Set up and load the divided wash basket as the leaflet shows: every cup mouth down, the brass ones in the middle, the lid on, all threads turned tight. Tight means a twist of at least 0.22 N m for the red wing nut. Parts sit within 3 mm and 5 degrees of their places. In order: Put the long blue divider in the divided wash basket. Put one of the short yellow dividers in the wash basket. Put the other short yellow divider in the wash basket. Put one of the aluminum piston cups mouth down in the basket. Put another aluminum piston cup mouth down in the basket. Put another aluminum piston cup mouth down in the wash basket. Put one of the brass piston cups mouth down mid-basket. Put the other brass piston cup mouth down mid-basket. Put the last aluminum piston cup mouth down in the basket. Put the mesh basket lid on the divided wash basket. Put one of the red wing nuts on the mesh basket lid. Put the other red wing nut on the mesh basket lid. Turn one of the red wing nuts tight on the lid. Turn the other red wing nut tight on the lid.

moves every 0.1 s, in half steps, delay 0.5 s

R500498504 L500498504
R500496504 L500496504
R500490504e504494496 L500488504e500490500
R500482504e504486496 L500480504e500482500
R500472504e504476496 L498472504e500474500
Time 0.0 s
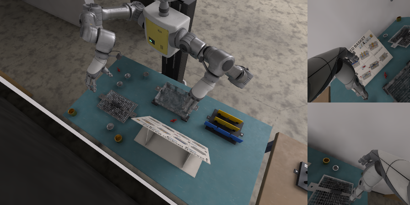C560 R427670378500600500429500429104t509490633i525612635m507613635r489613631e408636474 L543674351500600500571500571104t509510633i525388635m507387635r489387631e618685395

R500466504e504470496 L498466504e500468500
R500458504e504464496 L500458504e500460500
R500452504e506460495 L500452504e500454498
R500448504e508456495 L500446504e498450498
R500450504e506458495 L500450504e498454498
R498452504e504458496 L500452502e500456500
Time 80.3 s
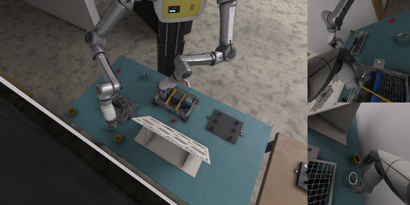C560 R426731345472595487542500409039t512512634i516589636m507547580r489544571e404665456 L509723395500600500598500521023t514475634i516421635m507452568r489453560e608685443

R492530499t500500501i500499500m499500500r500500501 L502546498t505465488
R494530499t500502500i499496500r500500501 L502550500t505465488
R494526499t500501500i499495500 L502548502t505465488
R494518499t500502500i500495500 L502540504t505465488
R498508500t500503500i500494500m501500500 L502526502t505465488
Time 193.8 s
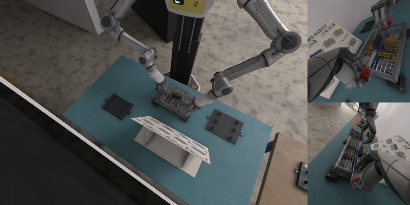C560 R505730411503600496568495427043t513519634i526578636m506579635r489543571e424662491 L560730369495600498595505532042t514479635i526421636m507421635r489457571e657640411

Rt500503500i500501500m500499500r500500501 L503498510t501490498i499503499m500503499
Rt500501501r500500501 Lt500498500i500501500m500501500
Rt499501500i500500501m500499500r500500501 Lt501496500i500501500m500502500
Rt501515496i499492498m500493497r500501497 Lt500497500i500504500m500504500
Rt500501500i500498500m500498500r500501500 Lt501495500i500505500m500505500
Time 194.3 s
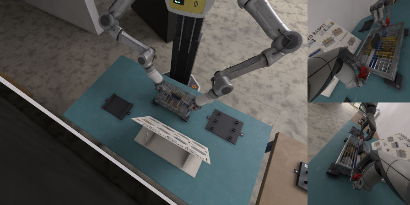C560 R501730412500600500569499427033t514523634i525571635m506574635r489543571e422659490 L562730371499600500595501532036t514478635i526427636m507425635r489457571e658640411

Rt500500501i501498500m500498501r500500501 Lt501495500i500501500m500505500
Rt499494502i501499501m500503502 Li500499499m500504500
Ri500496501 Lt501496500m500505500
Ri500496500 Lt501496500m500505500
Ri500495500m500501500 Lt501496500i500499500m500505500
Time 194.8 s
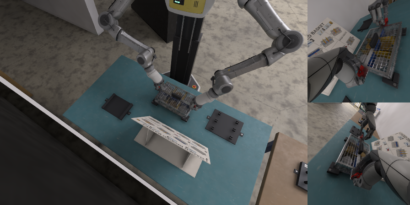C560 R501730412501600500569499427017t516535632i525567634m507569634r489544570e422659491 L562730372499600500595501532026t515471634i526429636m507430635r489457571e658639411

Rt500499500i500494500 Lt501496500m500499499
Ri500495500 Lt501496500m500499499
Ri500495500 Lt501491497i499504499m500507497r500500499
Rt501515496i498493497m500493497r500500499 Lt502481493i499509498m499513496r500500497
Rt503528491i497488494m500487495r500500497 Lt501482493i499510498m499513495
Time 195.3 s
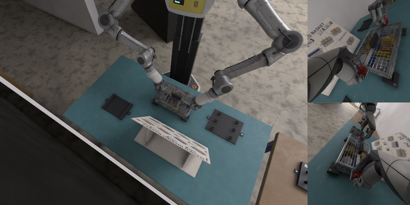C560 R501730412501600500569499427022t515529634i526564636m507572636r489544571e422659491 L562730372499600500595501532017t516465634i526428635m507436636r489457571e658639411

Rt504534486i496485492m499484493r500500497 L496498504t502479491i499509497m499513494r500500497
R498498502500502500500t503529488i497485493m499488495r500500497 L496498504500504498500t502476490i499510497m500512494r500500497
R498498500500524500500t503528488i496484493m499488495r500500497 L495498507500524498500t502473488i498512496m500513493r500500497
R500496498500548500500t502527488i497487494r500500497 L495498507502548500500t503470486i498513496m500515493r500500497
R500496500498552500500t502527488i497489495m500488495r500500497 L496498504502552500500t503470486r500499497
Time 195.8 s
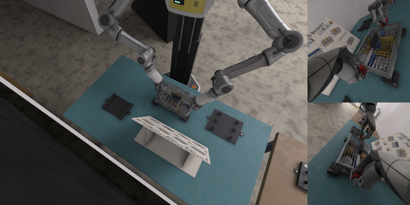C560 R501730412501600500569500427012t516535633i525558635m507568634r489544571e422659491 L562730372500600500595501532010t517461634i525430635m506438635r489456569e658639411

R498498500498548500500t502528487r500501497 L500498502500546500500t503470485r500499497e438430446
R500498500498546500500t502528488i497491496r500501497 L500498504500544498500t502470486i499510497r500499497
R500498500498550502500t502527488i498489495r500501497e548550519 L499498506502550498500t502471486m497515492r500499498
R500498502500558502500t502527488 L499498506502558498500t502471486i499511496
R500498502500562502500t501527488i497490495m499486494r500501498 L499498506502564498500t502471486r500498499
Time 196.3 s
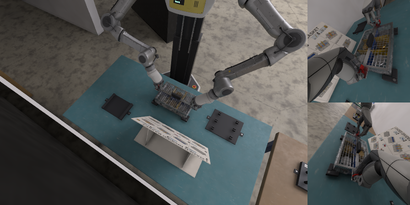C560 R501730413501600501551500414005t517538633i525553633m506565633r489544566e427669498 L562730372500600500600500509008t517460633i524433634m508439634r489456565e649625400

R500498502500564502500t501527488i497492496 L497496506502566498500t502473487i500514495
R500498502500564500500t501528488m499485493r500501499e576546498 L497496508502564498500t501473487i500516495m500506497
R498498504498566500500t501528488 L497496508500564498500t501473487
R498498504498566502500t501528488 L499496508500566498500t501473487e438514480
R498498504500566502500t501528487i497493496 L501496508500566498500t501473487e433510479
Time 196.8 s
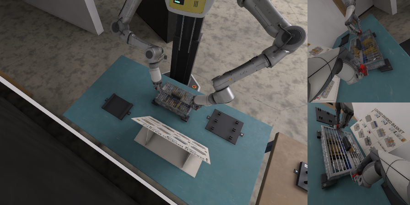C560 R501730412501600500505500400005t517539632i526552633m507567634r489545561e441683504 L562730371499600499593500463004t517458633i524430635m506447631r489455561e642627397

R498500504500566502500t501528487i497494497m497483492e582522477 L501498508500566496500t501473487i500515495e434510483
R498500504500566500500t501528487i498496498m497482491 L503496508498568496500t500473487e436510485
R496500504502566500500t501528487m497481491 L503498508498568496500t500473487m500504497e436508487
R497500506502564500500t501528487i498497499 L503498508498564496500t500474487e443504490
R497500506500546502500t501529487m496482492 L505496508500546496500t500474488
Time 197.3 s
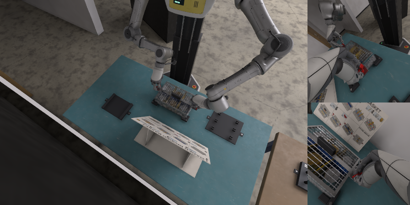C560 R501730412501600499450500414006t517538633i526551633m509568634r489546560e462694504 L562730371498600500557501418004t517458633i523429635m506447631r489453560e629632393

Rt501529487i498498499 Lt499474488
Rt502529487 Lt499474488i503518495
Rt502529487 Lt498475488
R498498504500500500500t502529487i499498499m497480491 L499496506500500500500t498475488
Rt502529487 Lt498475488m500504498
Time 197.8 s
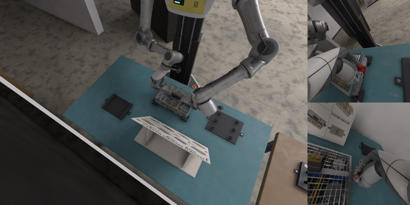C560 R501730412501600500412500452007t517538633i525551633m510570635r489546560e480697499 L561730371499600500507500400004t517458632i521427635m505448630r489453560e617633390

Rt502529487m496479490 Lt497475488
R498498504t501528487m496477489 Lt497475488
R498498504500500500500t501528487i499498499m496479490 L498496504500500500500t497475488
Rt502528487i499499500 Lt496475488
Rt501528487m496478489 Lt496475488
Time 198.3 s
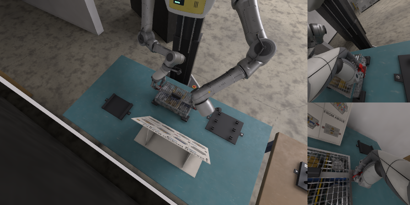C560 R501730412499600499412499452007t517538633i525551633m510571635r489546560e479697499 L561730371498600502508502400004t517458632i522427635m505448630r489453560e617634391

Rt501528487m497479490 Lt496475488
Rt501528487 Lt495475488
R496498504500508500500t500515495m498489496 L501496506496508498500t497487495i501509498m500502499
R494500505502512498500t500499500i500500499m499500500 L505496508494514497500t500501500i500501500m500501500
R494500505502514498500i500501500m500501500 L507496509495516494500i500499500m500499500
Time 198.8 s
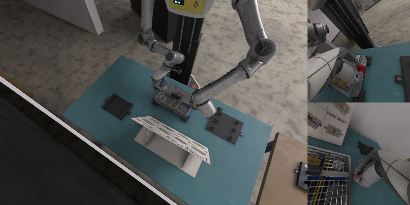C560 R502730412499600499413499450007t517538633i525552633m508571635r489546560e478697499 L561730371498600503510503401004t517458632i522428635m505448631r489453560e617634391

R495500507502512500500i500502500 L505496508498514496500m500498500
Rt500501499i500503501m499500500 Lt500500499i501498500m500497500
R495498507500502500500i500504501m499501500 L505496508498502498500t500501500m500496501
R495498507500500500500t500498499i501509501m499504499r500500501 L505484508t499505500i502495500m500491502
Rt499495500i501519502m499507499r500498505 L505464506498504498500t498511501i505492500m500481504r500502505
Rt499494501i501522503m498507500r500499506 L512442501498502498500t498511501m501478505
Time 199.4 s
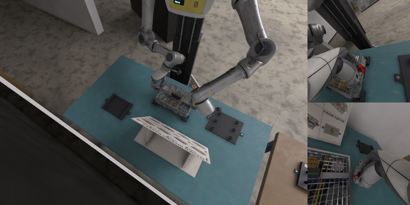C560 R501730412500600500410500456011t516535634i525551632m509573636r489546560e481697499 L561730371499600501503501400006t517460633i520426635m505449630r489453560e616633390

Rt499495501i501527504m498504500r500499506 L523428491498492498500t498513501i505493500m502481504r500501506
R496502504500498500500t500498501i500521502m499499500r500499506 L542430475500476498500i502493501m502489502r500501505e540454498
Ri500503501 L562434457500460500500t499508500i501492500m501491501r500501505
Rt500501500i500494500m500497500r500499503 L575436448500450500500t499508500i499491500m500491500
Ri500491500m500497500 L577438452502450500500t499509500i499491500m500491500r500501502
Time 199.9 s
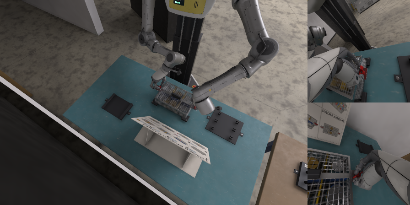C560 R501729412500600500410500456026t515530633i525564633m508580635r489545564e481697499 L562724372499600500503500400028t515469633i524418635m505432633r489455564e620629390

Rt500501500r500500501 L564446463502462500500i500495500
L544460475500476500500i500499500m500497500e525476507
L523474486500488498500i500502500
Rm500497500 L508488495500496498500i500502500m500499500
Rm499496500 Li500503500
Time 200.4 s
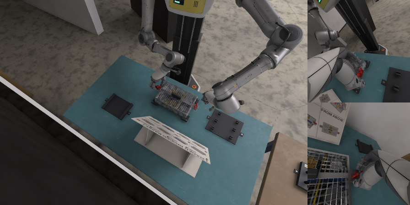C560 R501730412500600500410500456033t515528634i525575635m507580635r489543571e480697499 L579706360500600500538500407058t513483634i525405636m507415635r489456571e637617393

Li500503500
L500498504i500503500
Rm500497499 Li500503500
hold
L498496504i500503500
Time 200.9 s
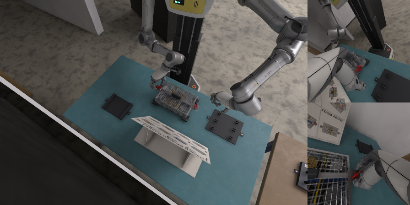C560 R501730412500600500411500455031t515529634i525573635m507579636r489544571e480697499 L585700356500600500549500413062t512487634i525405635m507412635r489457571e642613394

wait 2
Rm500497498
hold
Re493494493
Re459482472
Re426464452 L498498504
R498498502m500496499e415452439
Rm500495499e420442432
